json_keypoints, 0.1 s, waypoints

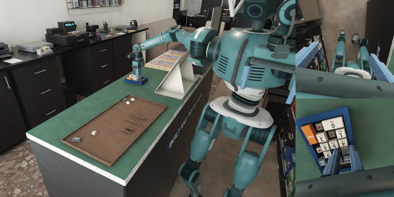R -33 -752 895, -1 0 -100, -93 -36 1, 21. L 320 148 1202, 0 0 -100, 0 -100 0, 110. Base. Camera 911 250 1440, -64 -61 -48, -70 72 2
{"right": {"points": [-32.8, -752.3, 1014.6, -14.4, -744.7, 894.5, -52.6, -759.7, 894.7]}, "left": {"points": [319.9, 148.1, 1321.7, 319.8, 83.0, 1201.8, 319.9, 213.0, 1201.7]}, "base": [0.0, 0.0, 0.000]}

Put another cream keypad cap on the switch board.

{"right": {"points": [-33.4, -751.8, 1014.9, -12.2, -743.7, 894.9, -54.2, -760.8, 894.9]}, "left": {"points": [320.0, 148.1, 1321.7, 319.8, 83.0, 1201.7, 319.9, 213.0, 1201.7]}}
